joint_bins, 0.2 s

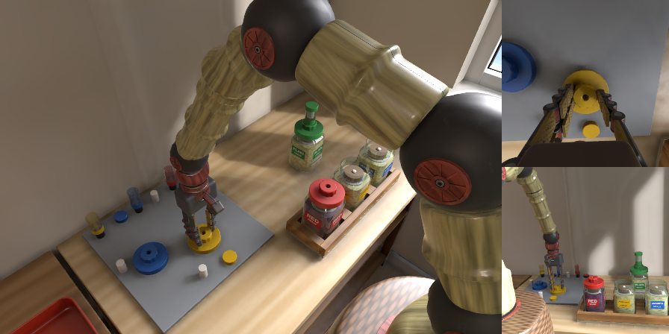R joints -2 27 38 84 0 30 2, 603 18 55, 0 0 -100, 0 -100 0, 41. Torso joints 338. Base. Camera 101 336 854, 51 -51 -70, -71 -70 -1

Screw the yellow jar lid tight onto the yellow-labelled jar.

128 125 127 130 129 130 125 58 128 128 128 128
